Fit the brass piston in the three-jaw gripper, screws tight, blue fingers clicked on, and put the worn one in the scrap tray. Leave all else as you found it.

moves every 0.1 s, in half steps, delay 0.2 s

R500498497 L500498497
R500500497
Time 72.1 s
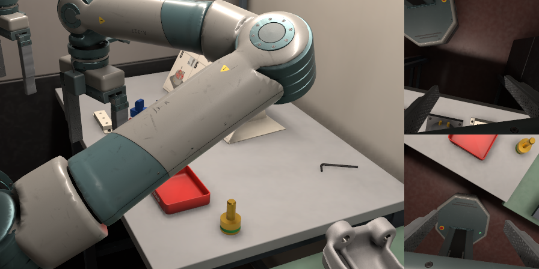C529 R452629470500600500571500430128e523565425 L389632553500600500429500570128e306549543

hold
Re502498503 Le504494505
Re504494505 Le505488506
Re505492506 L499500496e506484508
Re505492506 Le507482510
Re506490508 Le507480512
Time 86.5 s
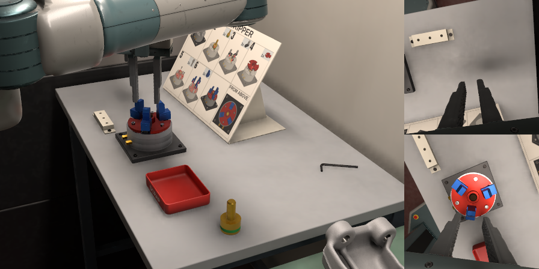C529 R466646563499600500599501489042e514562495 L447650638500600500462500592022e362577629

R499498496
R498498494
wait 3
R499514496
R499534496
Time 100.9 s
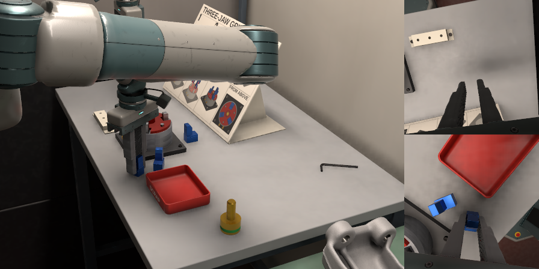C529 R461680536500600500441500419031e520585482 L447650638500600500462500592022e362577629

hold
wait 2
R500482497 L508492494500488500503
R502464496 L519486489500474500506
R509438489e515452494 L537474480500450500500
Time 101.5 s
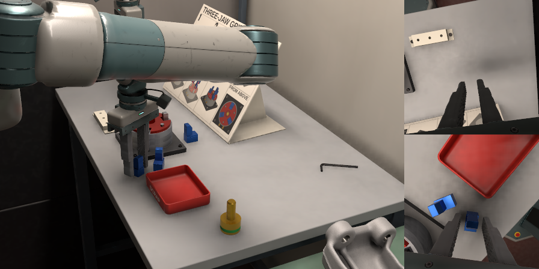C529 R461680536500600499441499419041e520585482 L448650637500600500460500592025e363577629

R519418479 L552466472500430500504
R533408461 L562460467500414500500
R547406449 L570456464500406500503e571492493
R555406440500500500500 L572454463500402500500e577488491
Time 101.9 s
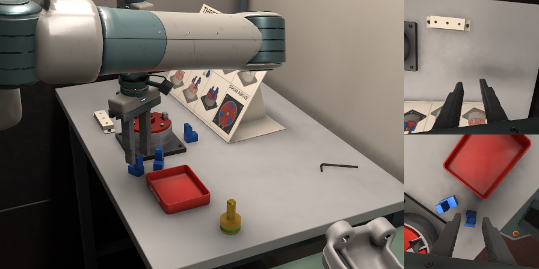C529 R464667533500600500441500419041e524575479 L456645634500600500429500570032e371577629

R557408436 L573454464500400500503
R556416437 L570456464500400500500
R550426444 L571456465500402500500
R540446456 L569456465500406500500
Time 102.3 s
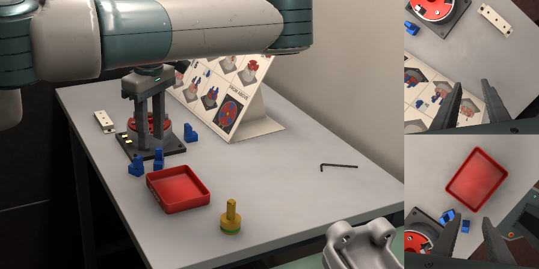C529 R473653524500600500441500419041e530566469 L467638629500600500403500524038e380575628

R526466471 L564460469500412500500
R513486483 L550468474500430500500e559488482
R504494492 L534476483502450499500e541484488
L517486490502472499500e524490492
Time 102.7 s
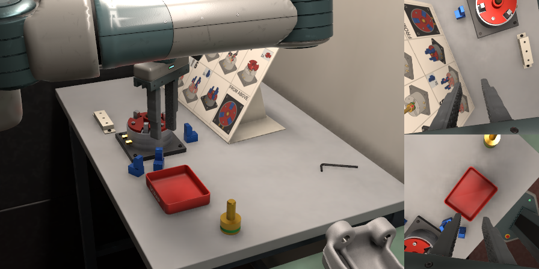C529 R479644517500600500441500419041e535558456 L481630622500600499407499463038e396573624

hold
hold
hold
hold
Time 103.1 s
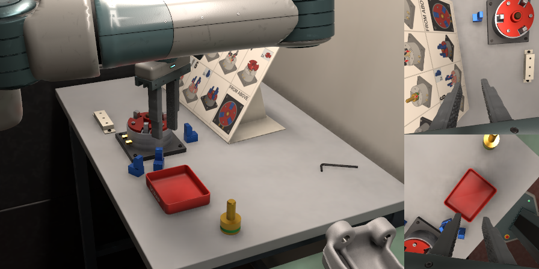C529 R480644517500600500441500419041e535557456 L483629622500600500412500452038e398571623

hold
hold
R499500498
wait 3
B500500499
B500500493
B500500482
B500501469
B501501457
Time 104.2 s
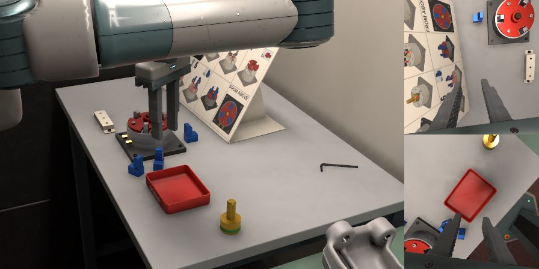C529 R480644516500600500440500420041e534558452 L485629620500600500411500453038e402572623

B501501447
B501501438
B501502431
B501502427
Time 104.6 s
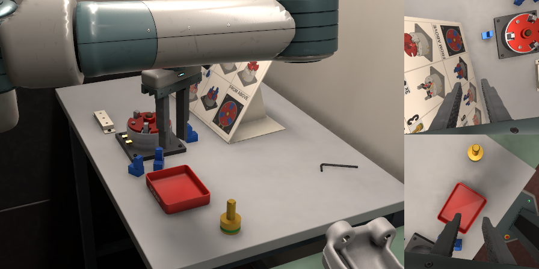C529 R487644502500600500429500429041e531558429 L506629605500600500406500466038e426572618

L498496497 B500502425
B500501425
B501501427
B501501433
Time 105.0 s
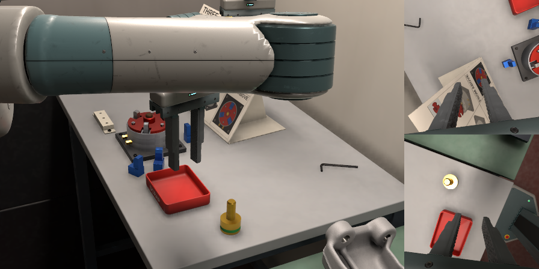C529 R492644478500600500415500447041e519558397 L534629574500600500401500488038e460571605

B501502441
B501501450
B501501461
B500501473
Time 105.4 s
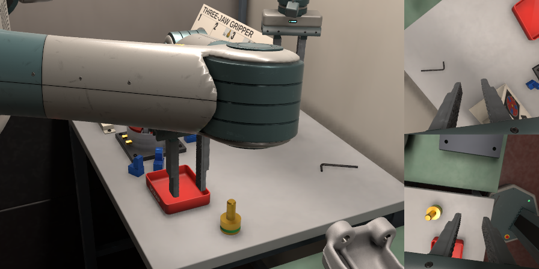C529 R493644457500600500407500464041e504558374 L553629543500600500400500508038e484571589

B500500486
R497498502
hold
hold
